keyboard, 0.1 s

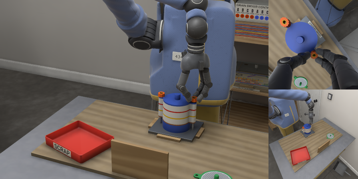R 218 701 1501, 0 100 0, 93 0 37, 13, tips 0 -19 176, 15 17 178, -15 17 178. Base. Camera 874, 0 41 91, 100 1 0

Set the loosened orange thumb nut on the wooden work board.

> d1 r1 q11 x13
